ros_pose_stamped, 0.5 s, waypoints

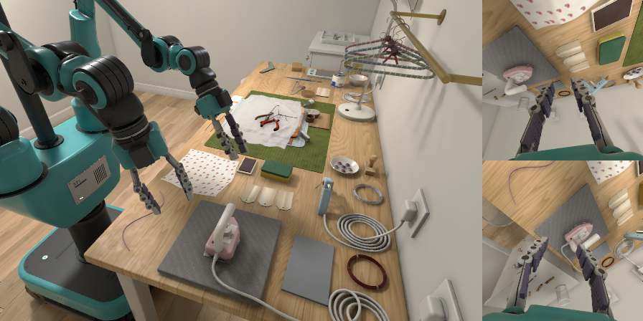R 577 -210 174, 28 9 -96, 74 61 27, 60. L 641 31 160, 56 -21 -80, 26 96 -7, 36. Camera 830 -562 579, -23 77 -59, 95 31 4
right_pose: {position: {x: 0.5775, y: -0.2096, z: 0.1739}, orientation: {x: 0.429, y: 0.891, z: 0.103, w: 0.105}}
right_gripper: {position: 0.0603}
left_pose: {position: {x: 0.6411, y: 0.0312, z: 0.1600}, orientation: {x: 0.116, y: 0.943, z: -0.072, w: 0.304}}
left_gripper: {position: 0.0363}

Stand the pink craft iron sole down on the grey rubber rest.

right_pose: {position: {x: 0.6487, y: -0.1635, z: 0.1540}, orientation: {x: 0.680, y: 0.693, z: 0.170, w: 0.169}}
right_gripper: {position: 0.0597}
left_pose: {position: {x: 0.6868, y: -0.0192, z: 0.1061}, orientation: {x: 0.191, y: 0.831, z: -0.119, w: 0.508}}
